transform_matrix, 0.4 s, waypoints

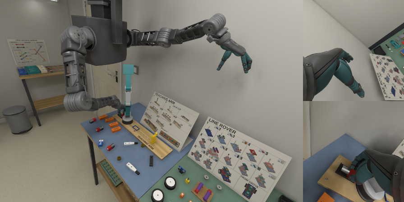R 102 56 889, -4 5 -100, 26 97 4, 15, tips 15 31 124, 24 61 125, 7 61 124, -10 43 55. L 790 54 1452, 14 25 -96, -99 2 -14, 96, tips 15 12 123, 21 -106 124, 4 -106 125, -13 -107 122. Base. Camera 771 -719 1591, -40 78 -47, 86 50 10
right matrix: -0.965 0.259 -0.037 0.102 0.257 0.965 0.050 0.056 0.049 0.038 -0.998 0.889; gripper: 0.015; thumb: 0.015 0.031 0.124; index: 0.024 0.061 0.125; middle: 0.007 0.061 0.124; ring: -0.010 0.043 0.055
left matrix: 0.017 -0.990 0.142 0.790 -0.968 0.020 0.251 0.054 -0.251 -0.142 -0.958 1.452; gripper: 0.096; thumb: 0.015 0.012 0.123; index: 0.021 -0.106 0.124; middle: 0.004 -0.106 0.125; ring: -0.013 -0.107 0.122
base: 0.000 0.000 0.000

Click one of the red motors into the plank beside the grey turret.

right matrix: -0.965 0.260 -0.031 0.101 0.259 0.965 0.025 0.054 0.036 0.016 -0.999 0.883; gripper: 0.000; thumb: 0.018 0.057 0.115; index: 0.022 0.050 0.121; middle: 0.005 0.050 0.120
left matrix: 0.012 -0.991 0.136 0.790 -0.969 0.022 0.248 0.054 -0.248 -0.135 -0.959 1.452
